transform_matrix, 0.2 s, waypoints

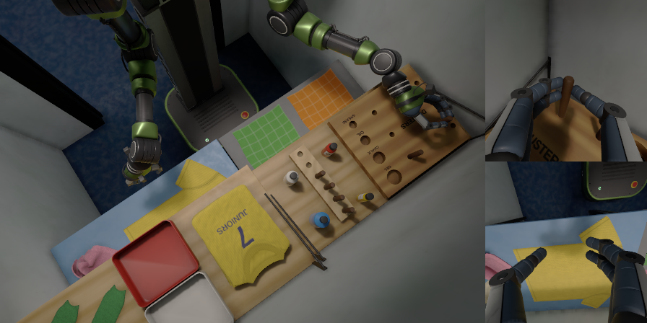R 320 -419 202, 0 0 -100, 0 100 0, 60, tips 0 -39 145, 12 38 146, -12 38 146. L 748 411 474, 85 50 -19, 51 -86 5, 11, tips 0 15 145, 12 -12 146, -12 -13 146. Base. Camera 664 -231 1376, -16 10 -98, 57 82 0
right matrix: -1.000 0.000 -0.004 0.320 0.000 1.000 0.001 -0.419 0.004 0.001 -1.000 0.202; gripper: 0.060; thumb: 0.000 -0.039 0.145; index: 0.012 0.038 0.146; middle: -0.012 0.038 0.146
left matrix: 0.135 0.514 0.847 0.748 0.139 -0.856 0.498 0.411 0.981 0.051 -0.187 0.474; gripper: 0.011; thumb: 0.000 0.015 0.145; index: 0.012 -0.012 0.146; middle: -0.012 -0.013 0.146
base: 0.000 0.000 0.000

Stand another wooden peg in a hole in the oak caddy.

right matrix: -1.000 0.000 -0.003 0.320 0.000 1.000 0.000 -0.419 0.003 0.000 -1.000 0.202; index: 0.012 0.037 0.147; middle: -0.012 0.037 0.147
left matrix: 0.127 0.566 0.815 0.767 0.147 -0.823 0.548 0.463 0.981 0.050 -0.188 0.461; gripper: 0.000; thumb: 0.000 0.004 0.140; index: 0.012 -0.001 0.142; middle: -0.012 -0.005 0.143
